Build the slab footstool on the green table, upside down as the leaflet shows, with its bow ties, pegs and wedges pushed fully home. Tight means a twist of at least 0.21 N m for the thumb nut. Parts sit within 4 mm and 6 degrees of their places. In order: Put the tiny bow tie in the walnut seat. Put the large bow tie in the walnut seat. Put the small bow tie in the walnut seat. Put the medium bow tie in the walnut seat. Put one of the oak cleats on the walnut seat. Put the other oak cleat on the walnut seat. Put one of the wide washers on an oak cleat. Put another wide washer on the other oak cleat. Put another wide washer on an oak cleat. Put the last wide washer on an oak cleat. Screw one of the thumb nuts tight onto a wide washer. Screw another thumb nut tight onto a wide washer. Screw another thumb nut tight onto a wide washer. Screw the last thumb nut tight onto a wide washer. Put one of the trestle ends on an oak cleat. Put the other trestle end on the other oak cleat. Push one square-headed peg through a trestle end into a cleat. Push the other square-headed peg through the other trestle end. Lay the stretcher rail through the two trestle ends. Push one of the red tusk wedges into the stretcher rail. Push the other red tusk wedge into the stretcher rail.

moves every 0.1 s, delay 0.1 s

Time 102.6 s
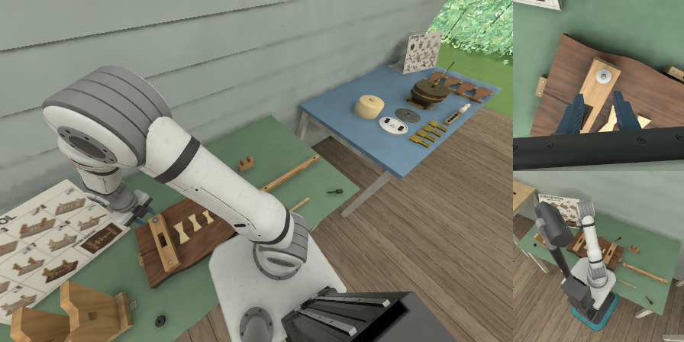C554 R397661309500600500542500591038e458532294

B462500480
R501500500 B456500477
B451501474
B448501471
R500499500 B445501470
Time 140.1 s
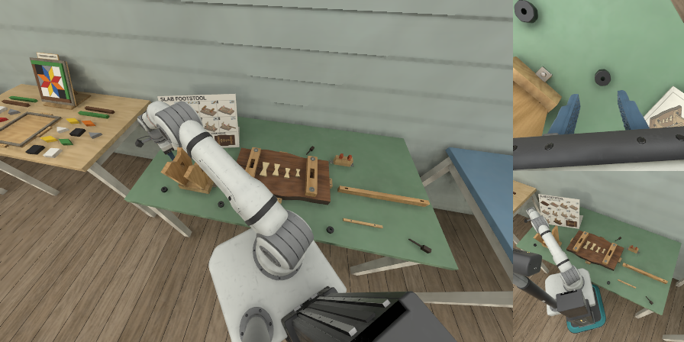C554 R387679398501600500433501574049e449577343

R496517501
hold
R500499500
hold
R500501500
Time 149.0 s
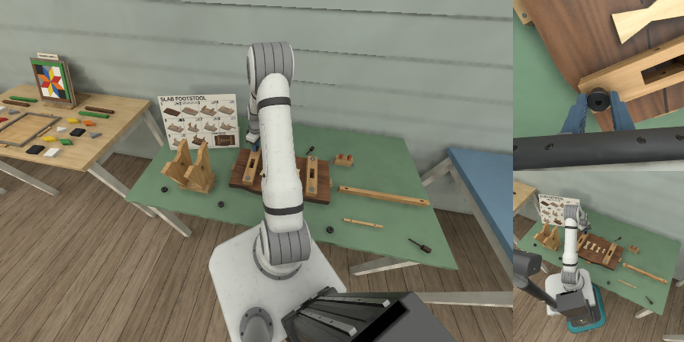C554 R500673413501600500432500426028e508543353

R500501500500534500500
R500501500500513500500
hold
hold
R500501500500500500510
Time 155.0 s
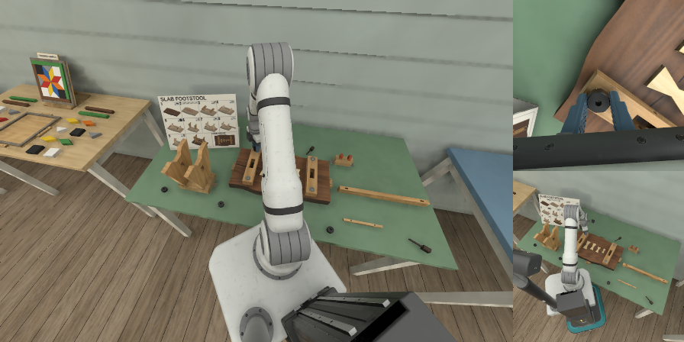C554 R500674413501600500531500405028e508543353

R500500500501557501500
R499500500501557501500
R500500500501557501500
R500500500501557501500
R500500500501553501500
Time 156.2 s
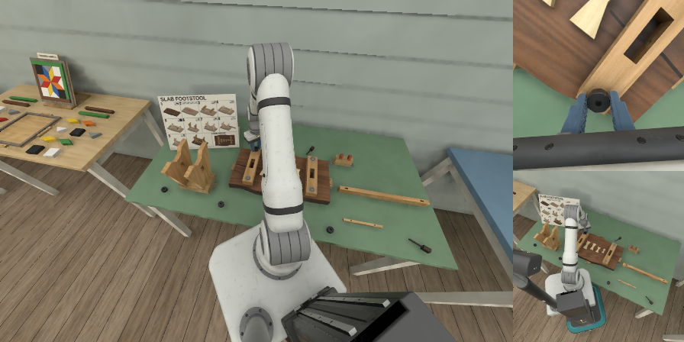C554 R500674412500600500413500450028e509543353

hold
R500500500
hold
R500500500500487499500
R500500500500465499500
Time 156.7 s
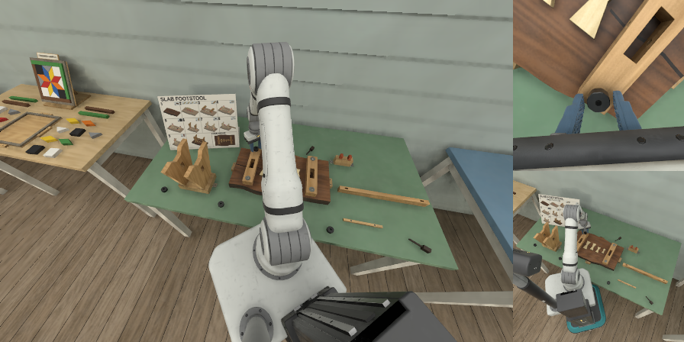C554 R500674413501600500417501444037e508543353

R500500500500449499500
R500500500499444500500
R500499500499443500500
R500500500500443499500
R500500500500443499500
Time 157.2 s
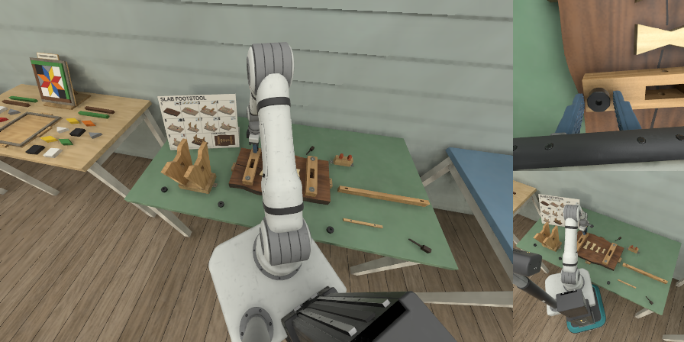C554 R500674413501600501503501400037e508543353

R500500500500443500500
R500500500500443500500
R500499499500443499500
R500499500500443499500
R500500500500443499500
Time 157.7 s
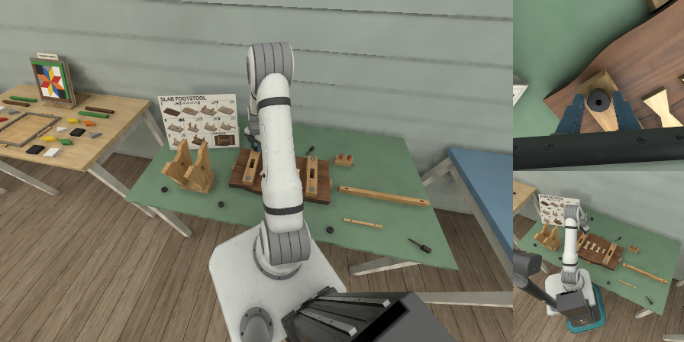C554 R500674413500600501588500453037e509543353

R501500500500443500500
R500500500500443500500
R500499500500443499500
R500500500500443499500
R500500500500443499500
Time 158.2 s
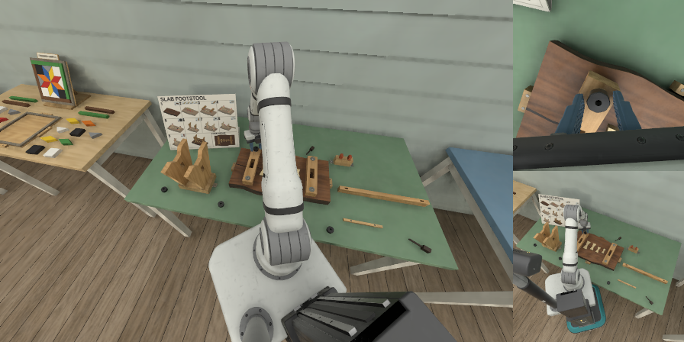C554 R500674413499600501584500554037e509543353

R500500500500443499500
R500499499500443499500
R500500499500443499500
R500500500500443499500
R500500500500443499500
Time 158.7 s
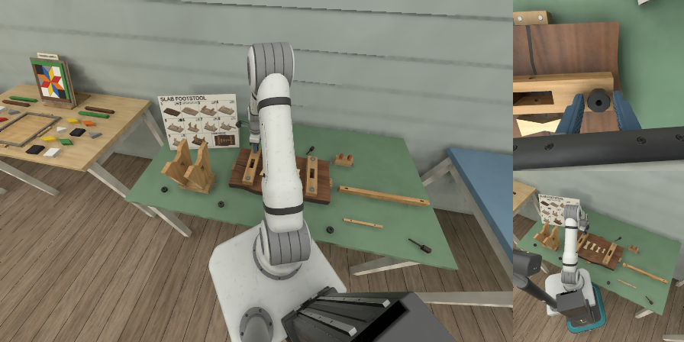C554 R500674413500600500494500600037e509543353

R500500500500443499500
R500500500500443500500
R500499500499443500500
R500499500500443499500
R500500500500456499462
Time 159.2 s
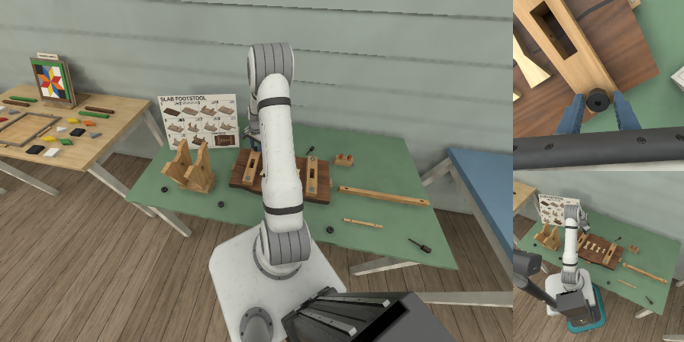C554 R500674413500600500410500544037e508543353

R500500499500478500500
hold
R500500500
hold
hold
R500500500500513500500
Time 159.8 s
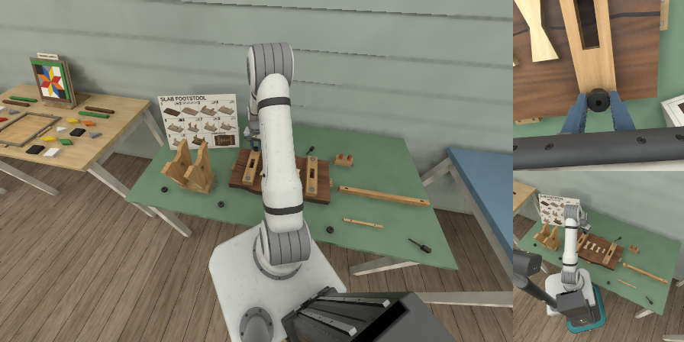C554 R500674413500600500403500525029e508543353

R500500500500535500500
R500500500500551501500
R500500500501557501500
R500500500501557501500
R500500500500557501500
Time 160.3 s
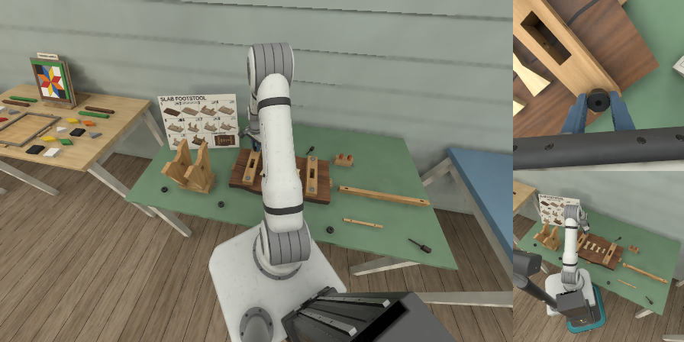C554 R500674412500600500448500585029e509543353

R500500500500557501500
R500500500501557501500
R500500500500557501500
R500500500500557501500
R500500500500557500500
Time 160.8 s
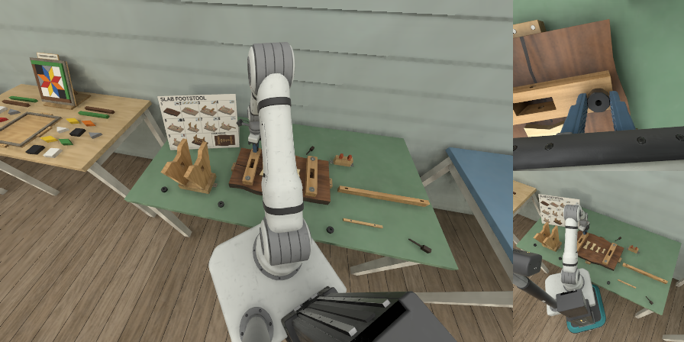C554 R500674413499600500548500588029e509543353

R500500500500557500500
R500500500500557501500
R500500500500557501500
R500500500500558501500
R500500500501558501500
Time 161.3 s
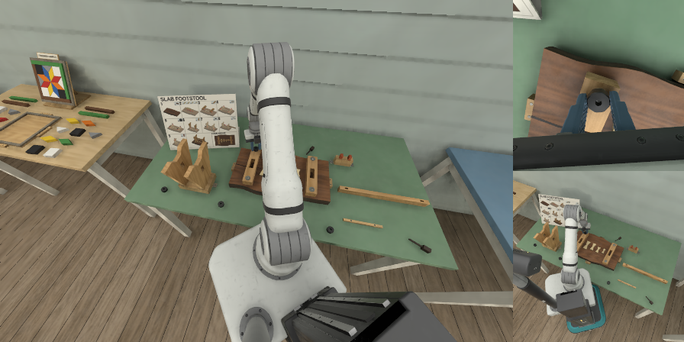C554 R500674413500600500600500501029e508543353

R500500500501557501500
R500500500501557501500
R500500500501557501500
R500500500501557502500
R500500500501557502500
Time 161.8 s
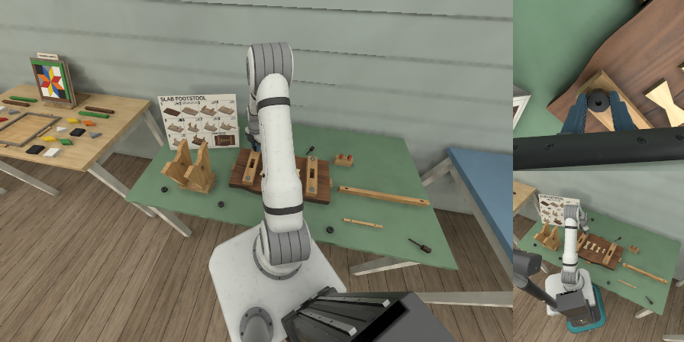C554 R500674413501600500550500413029e508543353

R500500500501557501500
R500500500501557500500
R500500500501557500500
R500500500501557501500
R500500500501557501500
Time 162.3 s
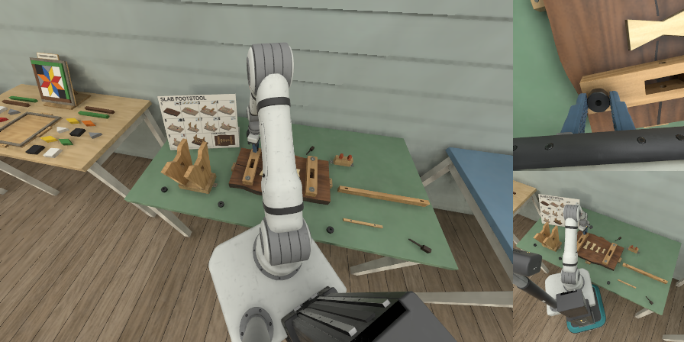C554 R500674412501600500449500414029e508543353

R500500500501544500500
R500500500500522500500
hold
hold
R500500500500500500510
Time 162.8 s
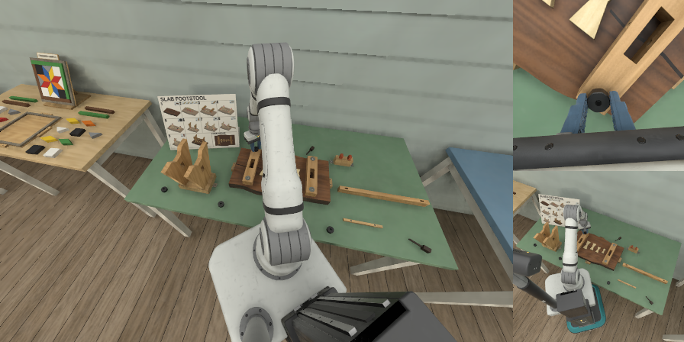C554 R500674413500600500413500450029e508543353

R500500500500500500508
hold
hold
R500500500500496500500
R500500500500476500500
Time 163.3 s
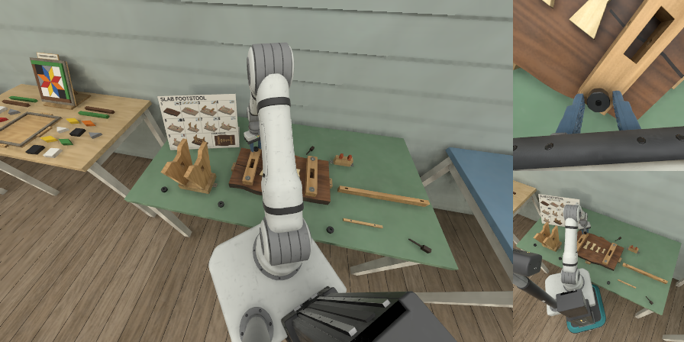C554 R500674413500600500414500448037e508543353

R500500500500455499500
R500499500500445499500
R500499500500444500500
R500500500500443500500
R500500500500443499500
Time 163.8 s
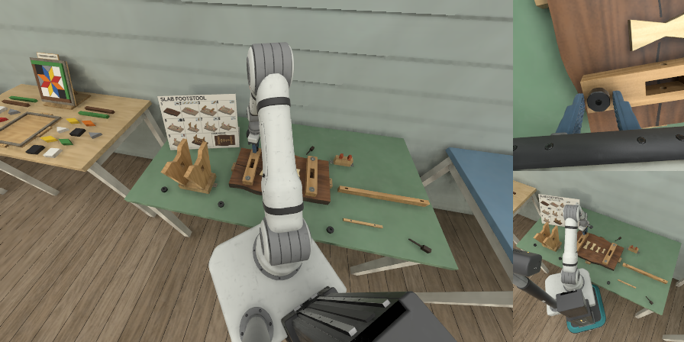C554 R500674413500600501492501400037e508543353

R500500500500443499500
R500499500500443500500
R500500500500443500500
R500500500500443499500
R500500500500443499500
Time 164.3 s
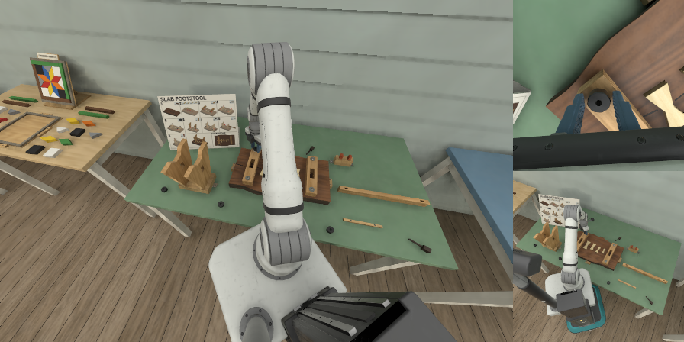C554 R500674413500600501583501444037e508543353

R500499500500443499500
R500499500500443499500
R500500499500443499500
R500500500500443499500
R500500500499443499500
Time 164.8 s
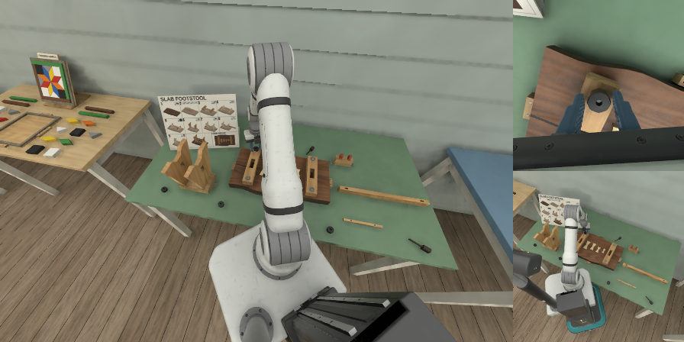C554 R500674413500600501589500545037e509543353

R500500500499443499500
R500500500500443500500
R500500499500443500500
R500500499500443499500
R500500500500443499500
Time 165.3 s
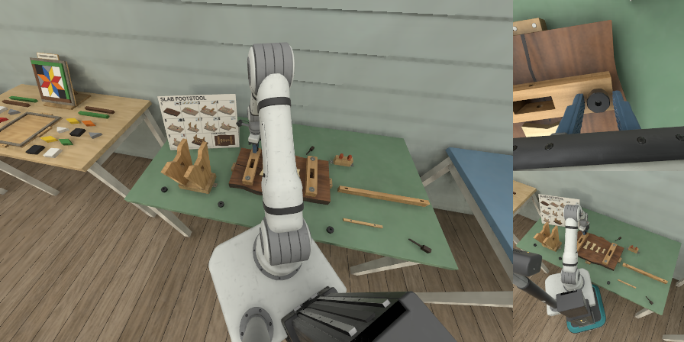C554 R500674413500600500505500600037e508543353

R500499500500443499500
R501499500500443500500
R500500499500443500500
R500500500500443499500
R500500500500447499463
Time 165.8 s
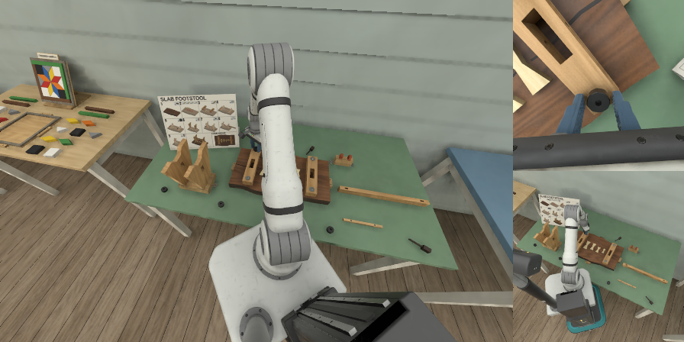C554 R500674412500600500415500553037e508543353

R500500500500467500500
R501500500500488500500
hold
hold
hold
R500500500500504500500
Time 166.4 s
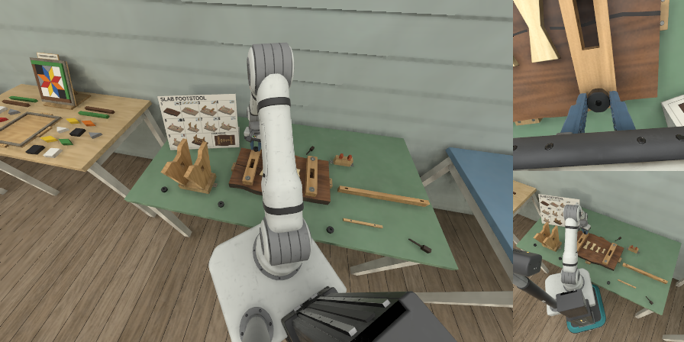C554 R500674413500600500403500526028e509543353

R500500500500523500500
R500500500500545500500
R500500500500555501500
R500500500500557501500
R500500500500557501500
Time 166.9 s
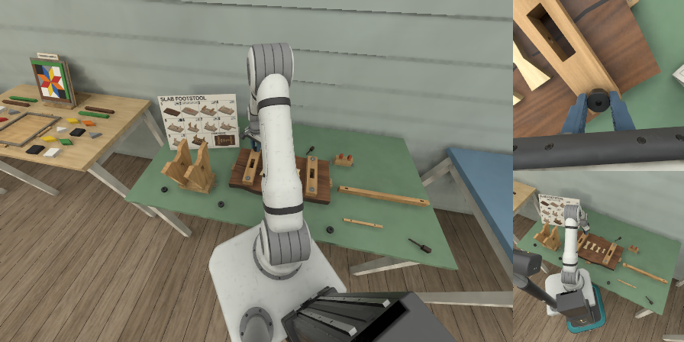C554 R500674413500600499439500579028e509544353

R500500500501557501500
R500500500501557501500
R500500500501557501500
R500500500500557501500
R500500500500557501500
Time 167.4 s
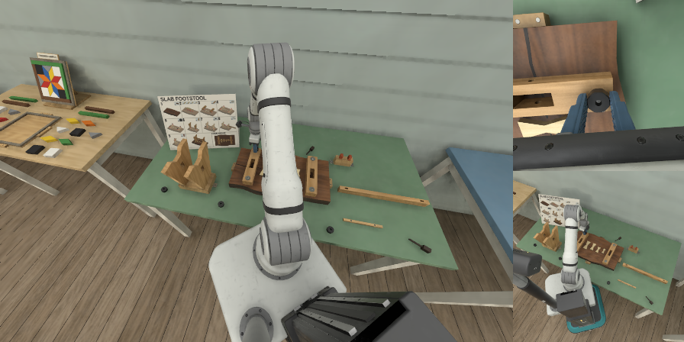C554 R500674413499600500539500592028e509543353

R500500500500557500500
R500500500500557500500
R500500500500557501500
R500500500500557501500
R500500500500557501500
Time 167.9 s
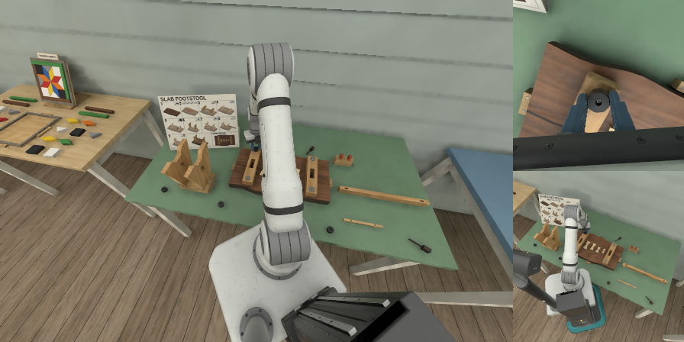C554 R500674413500600501599500512028e509543353

R500500500501557501500
R500500500501557501500
R500500500500557501500
R500500500500558502500
R500500500501558501500
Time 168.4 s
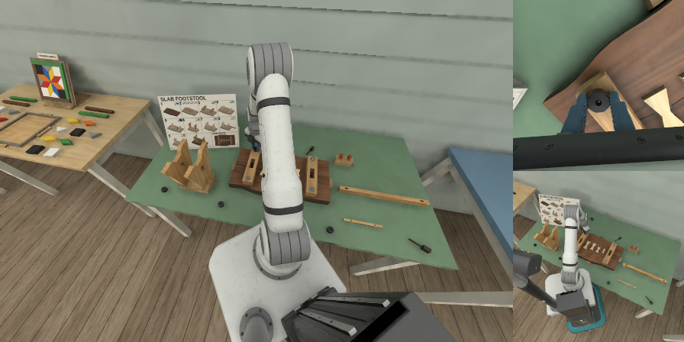C554 R500674413501600500559500419028e508543353

R500500500501557501500
R500500500501557501500
R500500500501557501500
R500500500501557501500
R500500500501557501500
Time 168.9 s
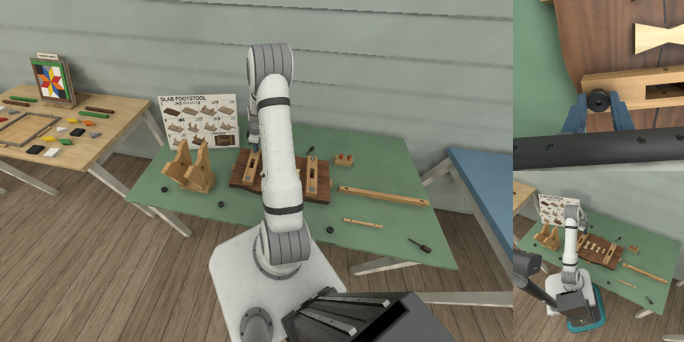C554 R500674413501600500458500409028e508544353

R500500500501553500500
R500500500500533500500
R500500500500512500500
hold
hold
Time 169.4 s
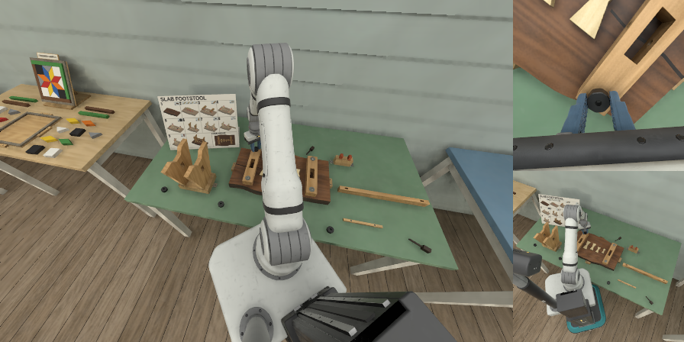C554 R500674413500600500413500450028e508544353

R500500500500500500510
R500500500500500500509
hold
hold
R500499500500496500500
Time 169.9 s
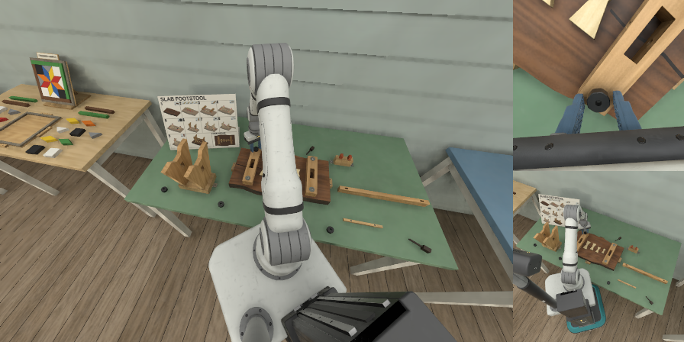C554 R500674413501600500413500450037e508544353

R500499500500476500500
R500500500500454500500
R500500500500443499500
R500500500500442499500
R500500500500441500500
